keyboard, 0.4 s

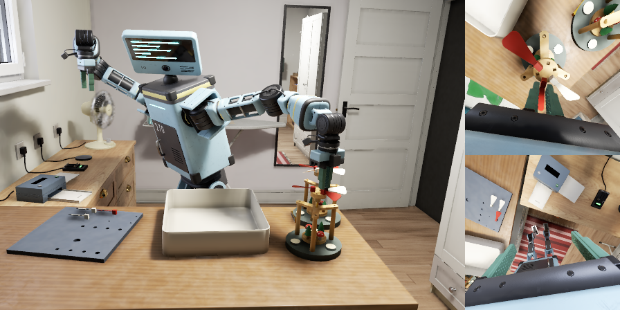R -641 176 1706, 0 100 0, -58 0 82, 110. L 323 421 1192, 0 100 1, 86 -1 51, 14. Base. Camera 666, 1 27 96, 100 -3 0

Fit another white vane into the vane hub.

L> a66 r19 w12 e10 z15
